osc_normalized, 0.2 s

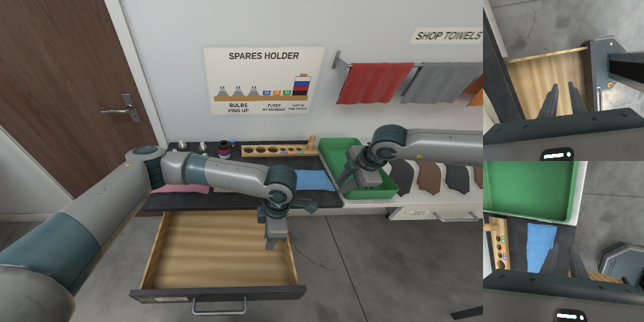R 580 -366 909, 27 1 -96, -96 0 -27, 26. L 402 -88 853, -5 1 -100, -100 0 5, 26. Base. Head 0 42. Camera 139 -2 1434, 74 0 -67, 0 -100 0

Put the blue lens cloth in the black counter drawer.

[0.037, -0.003, -0.044, -0.012, 0.052, 0.001, 0.59, 0.233, -0.091, 0.023, 0.011, -0.013, -0.004, 0.60, 0.000, 0.000, 0.000, 0.000, 0.000]
